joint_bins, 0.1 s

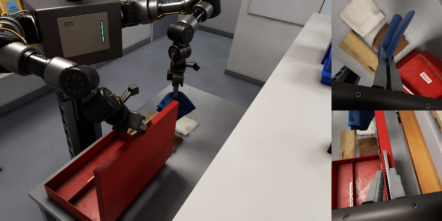R joints 105 18 -115 68 -35 50 50, 636 -45 396, -13 67 -73, 92 35 16, 14. L joints 111 41 -116 126 -71 6 46, 435 276 297, 0 0 -100, 81 -59 0, 4. Torso joints 873. Base. Camera 1167 -391 941, -61 52 -60, 60 79 7

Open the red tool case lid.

127 121 124 114 128 138 126 32 128 128 128 128 128 128 128 4 128 128 128 128
